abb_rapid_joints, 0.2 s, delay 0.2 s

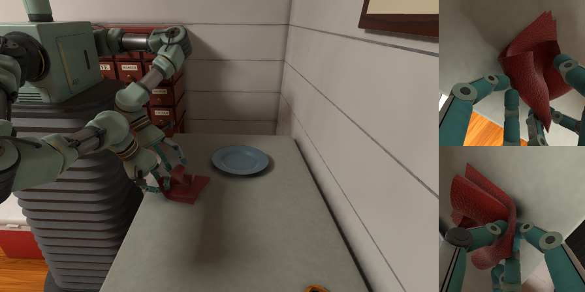R joints 63 61 -94 139 -165 78 77, 389 -205 35, 40 23 -89, -91 24 -35, 0, tips 0 -13 147, 5 2 147, -5 4 147. L joints 95 -11 -124 117 -160 85 111, 389 -115 46, 49 -19 -85, 85 -9 51, 40, tips 0 61 149, 10 -6 147, -10 -6 147. Torso joints 419. Camera 584 -812 500, -3 88 -47, 100 4 1
T_ROB_R: MoveAbsJ [62.7,61.3,-93.9,139.1,-165.2,77.6,76.5], vmax, fine, tool0;
T_ROB_R: g_MoveTo 0.3;
T_ROB_R: Set_thumb [0.0,-13.3,146.5];
T_ROB_R: Set_index [4.8,2.2,146.9];
T_ROB_R: Set_middle [-4.6,3.6,147.2];
T_ROB_L: MoveAbsJ [94.6,-10.5,-124.0,117.2,-159.6,85.3,111.4], vmax, fine, tool0;
T_ROB_L: g_MoveTo 40.5;
T_ROB_L: Set_thumb [0.0,61.0,149.0];
T_ROB_L: Set_index [10.0,-5.8,146.9];
T_ROB_L: Set_middle [-10.4,-6.3,146.5];
Set_torso [418.6];

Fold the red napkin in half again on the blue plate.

T_ROB_R: MoveAbsJ [62.7,61.2,-94.0,139.0,-165.1,77.6,76.5], vmax, fine, tool0;
T_ROB_R: g_MoveTo 37.4;
T_ROB_R: Set_thumb [0.0,15.0,128.3];
T_ROB_R: Set_index [-28.3,-16.7,115.8];
T_ROB_R: Set_middle [28.8,-16.9,114.9];
T_ROB_L: g_MoveTo 47.8;
T_ROB_L: Set_thumb [0.0,73.1,149.2];
T_ROB_L: Set_index [10.0,-5.6,146.9];
T_ROB_L: Set_middle [-10.4,-6.1,146.5];
